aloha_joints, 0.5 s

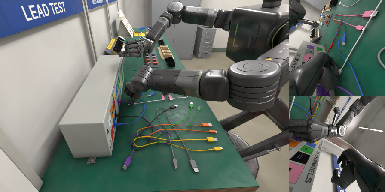R joints 105 24 -121 81 85 36 -64, 658 48 212, 89 45 1, -44 87 23, 10, tips 18 29 106, 17 65 108, 6 44 74, -10 40 66, -21 39 60. L joints 88 35 -96 75 -67 40 104, 618 115 4, 41 -2 -91, 5 100 0, 0, tips 16 -43 105, 19 -51 108, 7 -45 63, -10 -42 56, -22 -41 51. Torso joints 221. Base. Camera 571 688 431, -2 -83 -56, -100 4 -2
[1.537, 0.620, -1.676, 1.301, -1.173, 0.702, 1.817, 0.00, 0.016, -0.043, 0.105, 0.019, -0.051, 0.108, 0.007, -0.045, 0.063, -0.010, -0.042, 0.056, -0.022, -0.041, 0.051, 1.824, 0.415, -2.112, 1.421, 1.487, 0.626, -1.117, 0.10, 0.018, 0.029, 0.106, 0.017, 0.065, 0.108, 0.006, 0.044, 0.074, -0.010, 0.040, 0.066, -0.021, 0.039, 0.060, 0.221, 0.000, 0.000, 0.000]

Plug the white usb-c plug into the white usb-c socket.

[1.623, 0.663, -1.697, 1.418, -1.208, 0.720, 1.935, 0.06, 0.017, -0.032, 0.108, 0.017, -0.062, 0.108, 0.006, -0.045, 0.072, -0.010, -0.040, 0.064, -0.021, -0.039, 0.056, 1.825, 0.416, -2.111, 1.424, 1.489, 0.625, -1.120, 0.10, 0.018, 0.029, 0.106, 0.017, 0.065, 0.107, 0.006, 0.044, 0.074, -0.010, 0.040, 0.066, -0.021, 0.039, 0.060, 0.221, 0.000, 0.000, 0.000]
